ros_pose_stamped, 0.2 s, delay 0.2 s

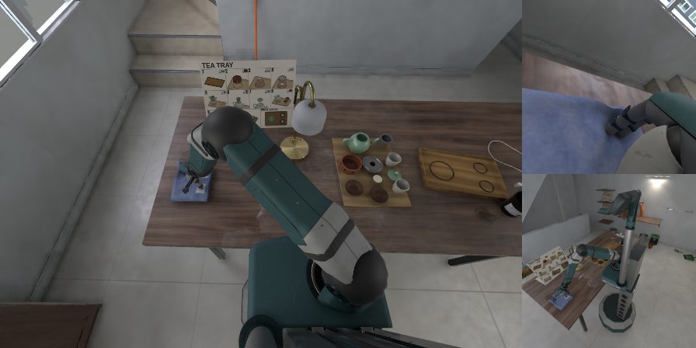R 456 460 24, -1 -1 -100, 67 74 -1, 94, tips 17 -8 122, 22 97 126, 5 106 125. Base. Head 0 60. Camera 6 173 848, 50 0 -87, 0 -100 0
pose: {position: {x: 0.4561, y: 0.4600, z: 0.0242}, orientation: {x: -0.360, y: -0.933, z: 0.006, w: 0.003}}
gripper: {position: 0.0940}
thumb: {thumb_x: 0.0174, thumb_y: -0.0075, thumb_z: 0.1222}
index: {index_x: 0.0216, index_y: 0.0966, index_z: 0.1260}
middle: {middle_x: 0.0052, middle_y: 0.1065, middle_z: 0.1252}
base: {forward: 0.0000, left: 0.0000, turn_left: 0.000}
head: {pan: 0.002, tilt: 1.047}

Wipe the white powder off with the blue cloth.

pose: {position: {x: 0.4481, y: 0.3520, z: 0.0208}, orientation: {x: -0.419, y: -0.908, z: 0.017, w: 0.007}}
gripper: {position: 0.0906}
thumb: {thumb_x: 0.0172, thumb_y: -0.0079, thumb_z: 0.1220}
index: {index_x: 0.0202, index_y: 0.0941, index_z: 0.1270}
middle: {middle_x: 0.0051, middle_y: 0.1024, middle_z: 0.1258}
